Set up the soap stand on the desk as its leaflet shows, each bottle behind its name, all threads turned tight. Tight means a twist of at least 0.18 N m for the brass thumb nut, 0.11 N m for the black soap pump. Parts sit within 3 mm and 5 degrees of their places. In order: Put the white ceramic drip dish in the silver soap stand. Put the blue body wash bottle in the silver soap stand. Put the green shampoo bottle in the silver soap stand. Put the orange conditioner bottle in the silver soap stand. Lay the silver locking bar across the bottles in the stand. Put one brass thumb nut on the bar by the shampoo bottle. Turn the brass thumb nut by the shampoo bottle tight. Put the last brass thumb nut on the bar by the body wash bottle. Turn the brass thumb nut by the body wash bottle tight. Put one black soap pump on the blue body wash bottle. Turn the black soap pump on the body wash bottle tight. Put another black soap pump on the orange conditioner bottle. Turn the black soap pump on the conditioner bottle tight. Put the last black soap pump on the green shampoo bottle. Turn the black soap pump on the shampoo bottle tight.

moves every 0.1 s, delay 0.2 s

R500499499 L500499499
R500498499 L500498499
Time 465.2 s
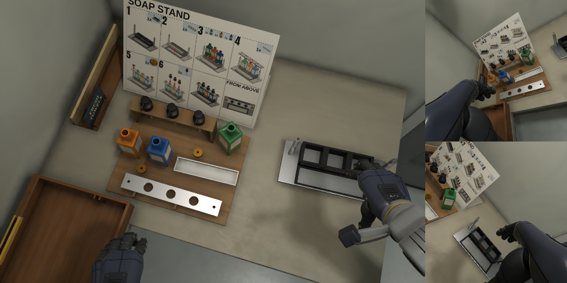C570 R570691287500600500494500600096t515488623i521606624m504606625r487607622l472604602e627682225 L467679250500600500506500400096t515512623i521394624m504394625r487393622l472396602e411674198

R500494499e500495500 L500495499e501495501
R501489499e500490500 L501489498e500489500
R501485498e500485500 L501484498e500485500
R500481498e499483501 L500480498e501483501
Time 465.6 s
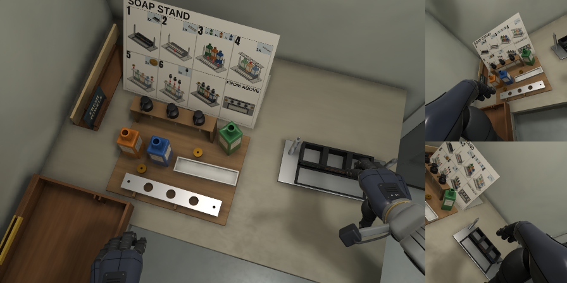C570 R570689287500600500494500600096t515488623i521606624m504606625r487607622l472604602e627680225 L467676250500600500506500400096t515512623i521394624m504394625r487393622l472396602e411671198

R500478499e498482502 L500479499e501482502
R500477499e498480501 L500478499e501480502
R500478499e499479500 L500478499e500479501
R500478499e500479500 L500478499e500479501
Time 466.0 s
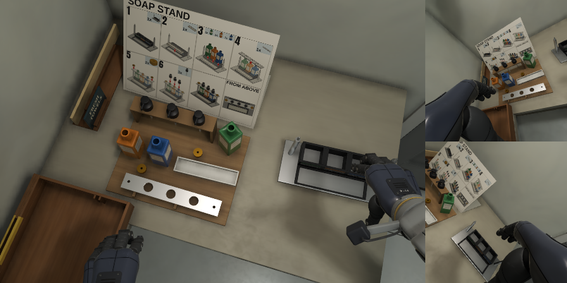C570 R570679287500600500494500600096t515488623i521606624m504606625r487607622l472604602e627671226 L467667250500600500506500400096t515512623i521394624m504394625r487393622l472396602e412663199

R501479498e500479500 L500479499e500479500
R501479498e500480500 L501479499e500479500
R500481499e499481501 L501480498e500481501
R500478499e499479501 L500478498e501480501
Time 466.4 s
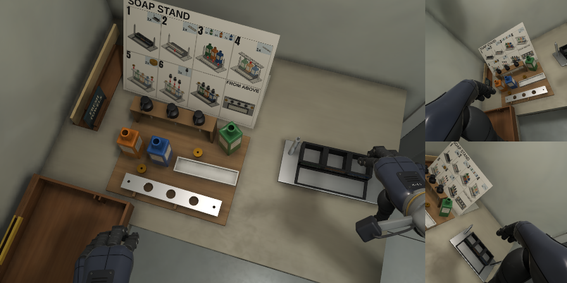C570 R570670287500600500494500600096t515488623i521606624m504606625r487607622l472604602e627662225 L467657250500600500506500400096t515512623i521394624m504394625r487393622l472396602e411653198

R500480499e499481501 L500480499e501482501
R500483499e499485501 L500484499e500485501
R500482499e499483501 L500482499e500483501
R500480499e500480500 L500479499e500480500
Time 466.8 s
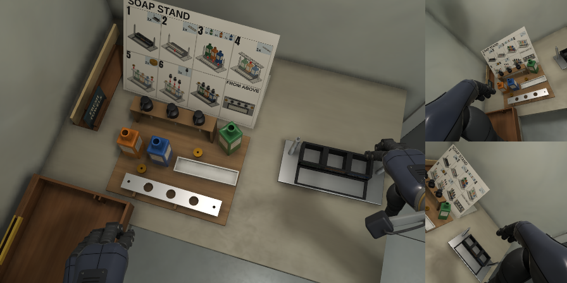C570 R570662287500600500494500600096t515488623i521606624m504606625r487607622l472604602e627654226 L467649250500600500506500400096t515512623i521394624m504394625r487393622l472396602e412645199

R501482498e500482500 L501482498e500482500
R501481498e500483500 L501482498e500483501
R500480499e499481500 L500480499e500481501
R500478499e499479501 L500477499e500478501
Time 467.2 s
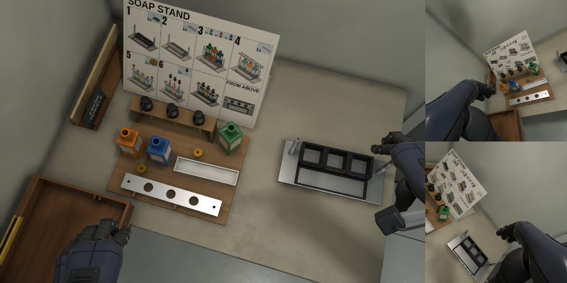C570 R570653287500600500494500600096t515488623i521606624m504606625r487607622l472604602e627645226 L467641250500600500506500400096t515512623i521394624m504394625r487393622l472396602e412636199

R500478498e499478500 L500478498e500478500
R500477498e500478500 L500478498e500478500
R500478499e500478500 L500478499e500479501
R501480499e500480500 L501479499e500480501
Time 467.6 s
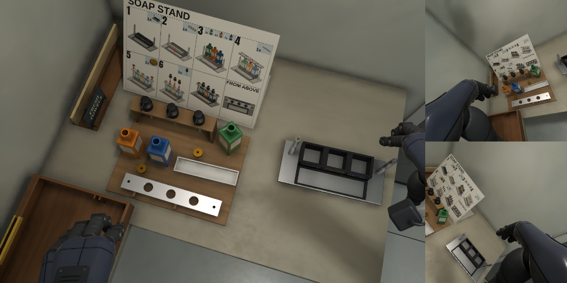C570 R570644287500600500494500600096t515488623i521606624m504606625r487607622l472604602e627635225 L467631250500600500506500400096t515512623i521394624m504394625r487393622l472396602e411626198

R501483499e500482500 L501483499e499482500
R500487499e500487500 L500488498e499487499
R500493498e500493500 L500493498
hold
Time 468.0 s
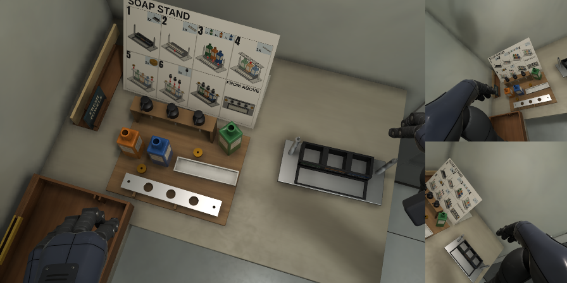C570 R570636287500600500494500600096t515488623i521606624m504606625r487607622l472604602e627627225 L467623250500600500506500400096t515512623i521394624m504394625r487393622l472396602e411618198

hold
hold
Le504505507
Le508514515
Le509515516
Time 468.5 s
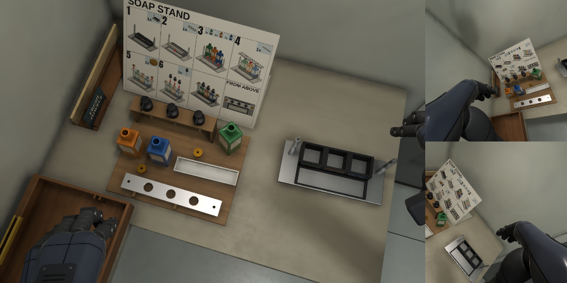C570 R570636287500600500494500600096t515488623i521606624m504606625r487607622l472604602e628627225 L467623250500600500506500400096t515512623i521394624m504394625r487393622l472396602e412619199

hold
hold
hold
hold
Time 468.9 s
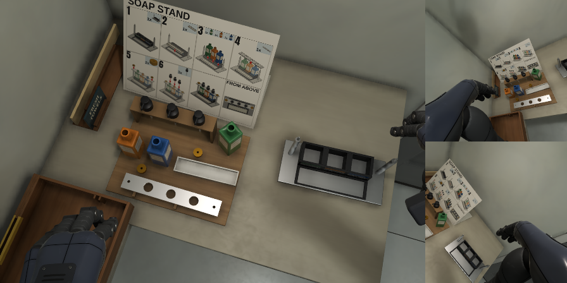C570 R570636287500600500494500600096t515488623i521606624m504606625r487607622l472604602e627627225 L467623250500600500506500400096t515512623i521394624m504394625r487393622l472396602e414623203

B504501500
B511505500
B520509500
B528512500
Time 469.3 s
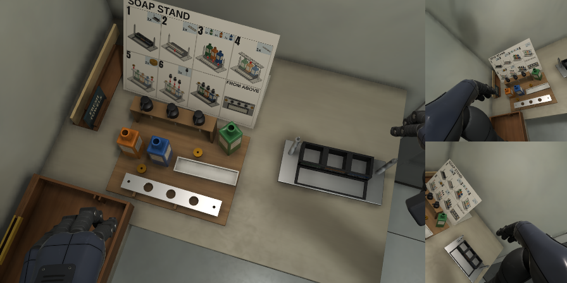C570 R570635288500600500494500600096t515488623i521606624m504606625r487607622l472604602e626627227 L467622251500600500506500400096t515512623i521394624m504394625r487393622l472396602e413623205

B536515500
B542518500
B546519500
B548520500
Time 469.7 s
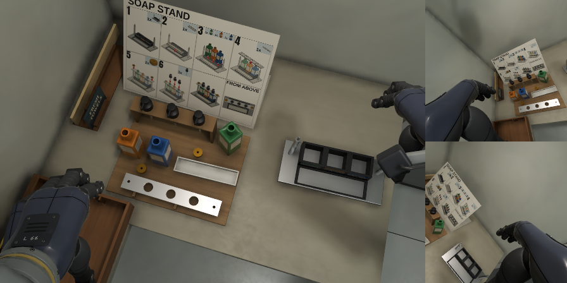C570 R562636304500600500494500600096t515488623i521606624m504606625r487607622l472604602e619627242 L459623267500600500506500400096t515512623i521394624m504394625r487393622l472396602e405623220

B549521500
R501498497 B548521500
B546520500
B542518500
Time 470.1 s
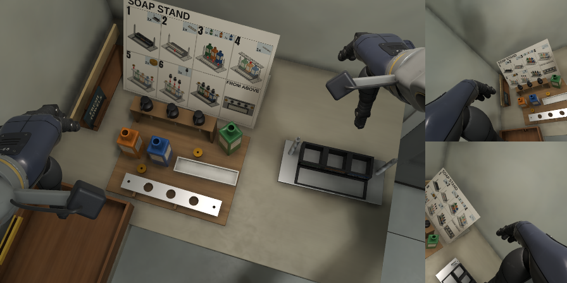C570 R551636325500600500494500600096t515488623i521606624m504606625r487607622l472604602e609627263 L448623288500600500506500400096t515512623i521394624m504394625r487393622l472396602e395623241

B536515500
B529512500
B522509500
B513505500
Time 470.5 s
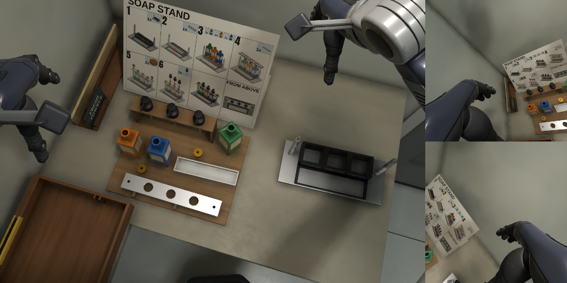C570 R542636342500600499494501600096t515488623i521606624m504606625r487607622l472604602e601627279 L440623305500600499506499400096t515512623i521394624m504394625r487393622l472396602e387623257

hold
hold
hold
hold
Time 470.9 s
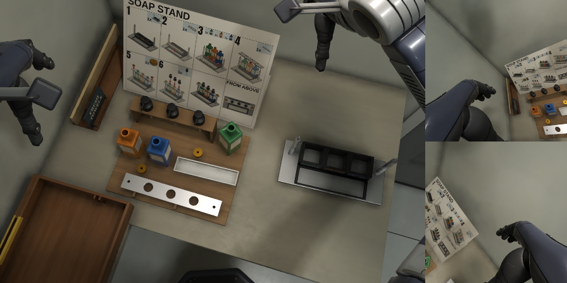C570 R542636344500600500494500600096t515488623i521606624m504606625r487607622l472604602e599627282 L439623307500600500506500400096t515512623i521394624m504394625r487393622l472396602e385623260

hold
hold
hold
hold
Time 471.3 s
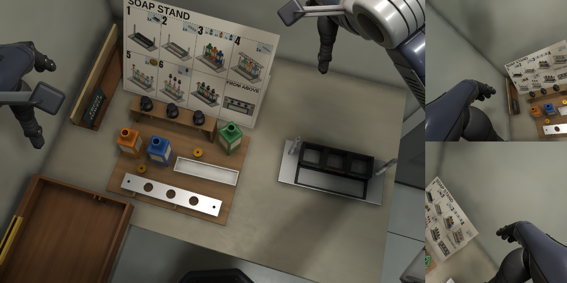C570 R542636344500600500494500600096t515488623i521606624m504606625r487607622l472604602e599627282 L439623308500600500506500400096t515512623i521394624m504394625r487393622l472396602e386623260

hold
hold
hold
L500500500
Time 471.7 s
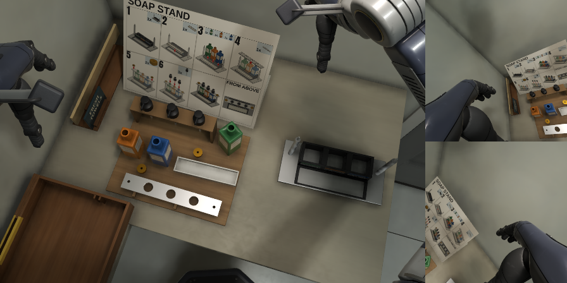C570 R542636344500600500494500600096t515488623i521606624m504606625r487607622l472604602e599627282 L439623307500600500506500400096t515512623i521394624m504394625r487393622l472396602e385623260

L500501501501500498500
L501503501501500497500e502510503
L501503501502500496500e502514504
L501504501502500495500
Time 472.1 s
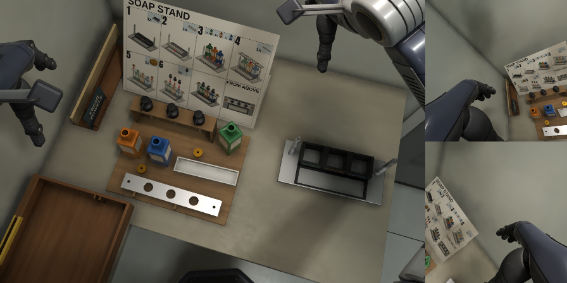C570 R542636344500600500494500600096t515488623i521606624m504606625r487607622l472604602e599627282 L439624308502600501506500400096t515512623i521394624m504394625r487393622l472396602e386625260

L501505502503500493500e504521503
L501506503503500492500e505528504
L501508504503499491500e506530503
L500509504504498490500e507533501
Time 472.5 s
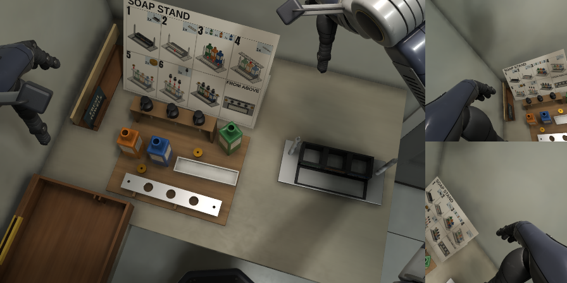C570 R542635344500600500494500600096t515488623i521606624m504606625r487607622l472604602e599626282 L440626310513599505506504400096t515512623i521394624m504394625r487393622l472396602e387634261

L500510504504498489500e509536500
L499512504504497488500e513538499
L498513504504496487500e515540497
L496514504504494487500e517541495
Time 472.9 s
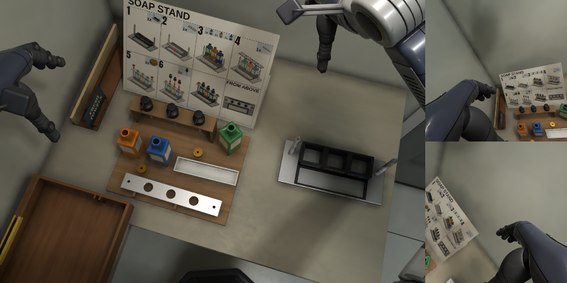C570 R542636344500600500494500600096t515488623i521606624m504606625r487607622l472604602e599627282 L440631313529595511511508401096t515512623i521394624m504394625r487393622l472396602e391650261

L494517503503493487500e520541493
L493519502502492486500e523541490
L492521501502491486500e526541487
L491524499501490486500e528539484
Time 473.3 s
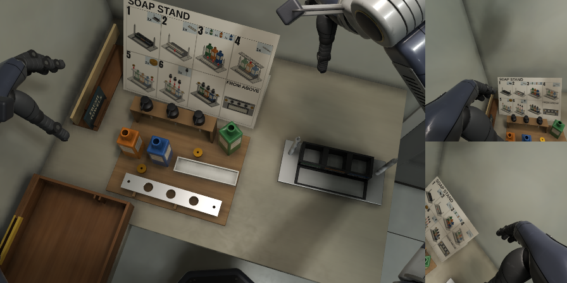C570 R542636344500600500494500600096t515488623i521606624m504606625r487607622l472604602e599627282 L438638315547586519523509403096t515512623i521394624m504394625r487393622l472396602e400668258

L490526497500489487500e530537481
L488528495499487488500e532534479
L487531493497486489500e533531477
L488534490496486489500e533528475
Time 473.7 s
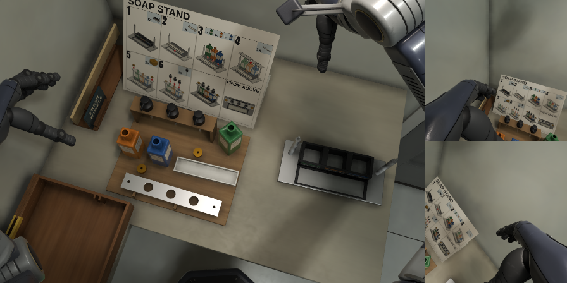C570 R542636344500600500494500600096t515488623i521606624m504606625r487607622l472604602e599627282 L434649315559575529541503409096t515512623i521394624m504394625r487393622l472396602e413685249

L488535487495486490500e533525473
L487536484494486492500e533521472
L488536482494486493500e533517471
L490536479493487494500e532513471
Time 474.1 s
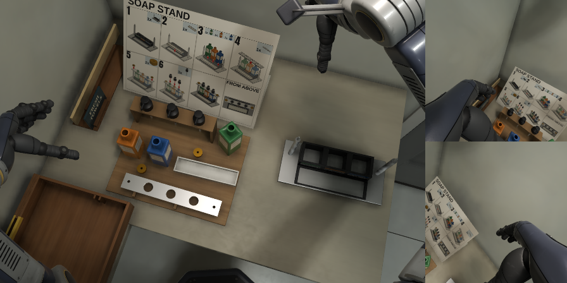C570 R542636344500600500494500600096t515488623i521606624m504606625r487607622l472604602e599627282 L428665310563568537559489420096t515512623i521394624m504394625r487393622l472396602e428696237

L491535477492488495500e530509472
L492534475491488496500e527506472
L493532474491488497500e525504474
L493528474492490498500
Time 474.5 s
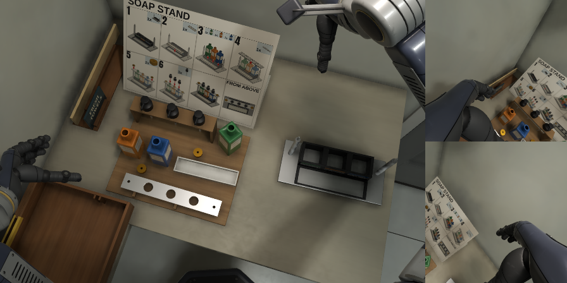C570 R542636344500600500494500600096t515488623i521606624m504606625r487607622l472604602e599627282 L424681300561567542572474436096t515512623i521394624m504394625r487393622l472396602e442701223

L494526475492491498500
L495523476492492499500
L497519477493493500500
L497515480494494500500
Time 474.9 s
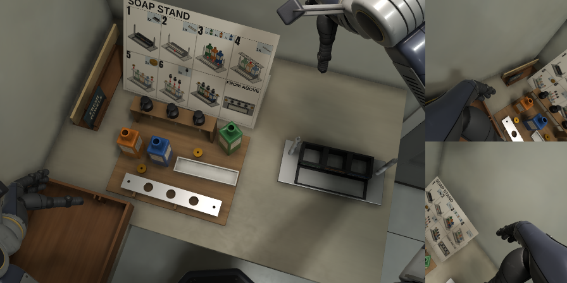C570 R542636344500600500494500600096t515488623i521606624m504606625r487607622l472604602e599627282 L421693290557571542580465451096t515512623i521394624m504394625r487393622l472396602e452701213

L498512483494496500500
L498510487495497500500
L499507490497498500500
L499503494499499500500
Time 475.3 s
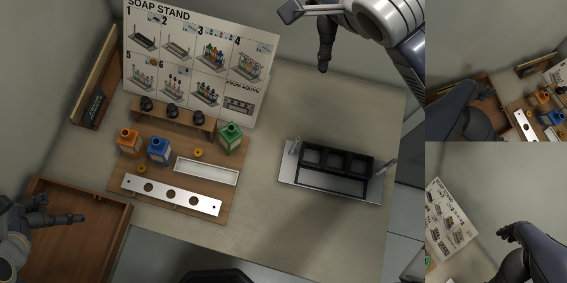C570 R542636344500600500494500600096t515488623i521606624m504606625r487607622l472604602e599627282 L420699282554574540583461460096t515512623i521394624m504394625r487393622l472396602e457700207

hold
hold
hold
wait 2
L500499498
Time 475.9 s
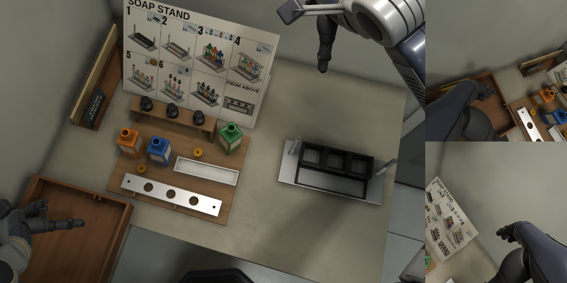C570 R542636344500600500494500600096t515488623i521606624m504606625r487607622l472604602e599627282 L420699281553575540583461461096t515512623i521394624m504394625r487393622l472396602e458700207

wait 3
B501505496
B503517486
B506532473
B509543464
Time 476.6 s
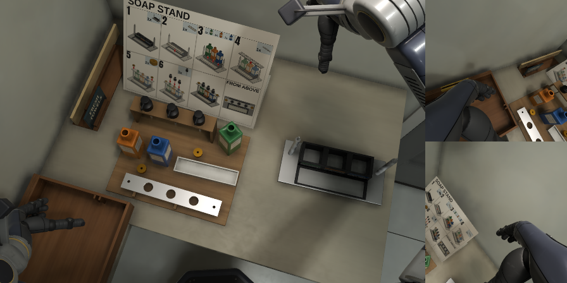C570 R543636344499600500496500600096t515488623i521606624m504606625r487607622l472604602e597627281 L420699283554575539583462459096t515512623i521394624m504394625r487393622l472396602e455700208

B510548460
B509546462
B507536469
B504521481
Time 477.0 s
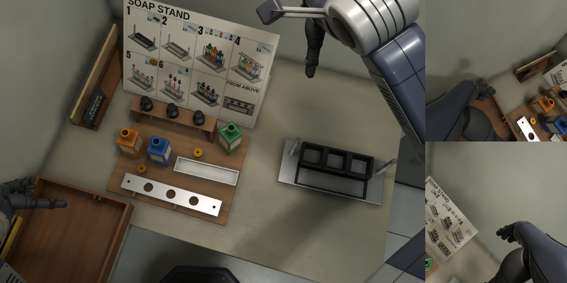C570 R536635342501600500507500600096t515488623i521606624m504606625r487607622l472604602e586627273 L407700295559574532577461450096t515512623i521394624m504394625r487393622l472396602e436700217

hold
hold
hold
hold
